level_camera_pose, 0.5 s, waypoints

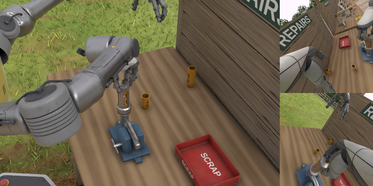R -54 796 969, 0 100 0, 59 0 81, 34, tips 14 26 134, 26 76 136, 7 75 135, -12 47 60. L 26 686 1250, 0 100 0, -82 0 57, 104, tips 9 10 133, 26 -112 135, 6 -113 135, -11 -44 71. Base. Camera 1036, 0 65 76, 100 0 0
R487699492500600500559500581034t500500500i500500500m500500500r500500500 L506671562500600500418500557104t500500500i500500500m500500500r500500500 B500500500

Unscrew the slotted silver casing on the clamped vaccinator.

R486699492500600499582500558038t500498499i500503500m499503501
